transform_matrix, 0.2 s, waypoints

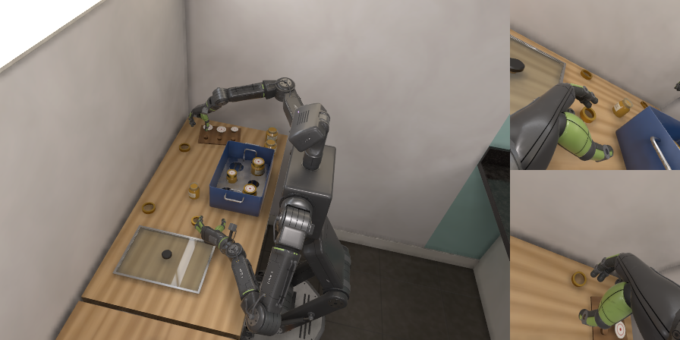R 560 -387 212, 0 0 -100, 96 -27 0, 58, tips 15 10 124, 24 84 126, 6 84 125, -10 40 66, -21 39 60. L 365 60 86, 19 -93 -30, -98 -20 0, 76, tips 15 -1 124, 24 -92 125, 7 -92 125, -10 -40 66, -22 -39 59. Base. Camera 88 1067 1348, 9 -73 -68, -98 -20 9
right matrix: 0.270 0.963 -0.004 0.560 0.963 -0.270 -0.001 -0.387 -0.002 -0.003 -1.000 0.212; gripper: 0.058; thumb: 0.015 0.010 0.124; index: 0.024 0.084 0.126; middle: 0.006 0.084 0.125; ring: -0.010 0.040 0.066; little: -0.021 0.039 0.060
left matrix: 0.063 -0.980 0.190 0.365 -0.294 -0.201 -0.934 0.060 0.954 0.003 -0.301 0.086; gripper: 0.076; thumb: 0.015 -0.001 0.124; index: 0.024 -0.092 0.125; middle: 0.007 -0.092 0.125; ring: -0.010 -0.040 0.066; little: -0.022 -0.039 0.059
base: 0.000 0.000 0.000

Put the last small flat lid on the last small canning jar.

right matrix: 0.270 0.963 -0.005 0.561 0.963 -0.270 -0.001 -0.387 -0.002 -0.005 -1.000 0.212; gripper: 0.061; thumb: 0.015 -0.001 0.125; index: 0.020 0.096 0.126; middle: 0.005 0.056 0.108; ring: -0.010 0.041 0.066; little: -0.021 0.039 0.059
left matrix: 0.062 -0.980 0.190 0.366 -0.294 -0.200 -0.934 0.060 0.954 0.002 -0.301 0.086; thumb: 0.015 -0.002 0.124; little: -0.021 -0.039 0.059
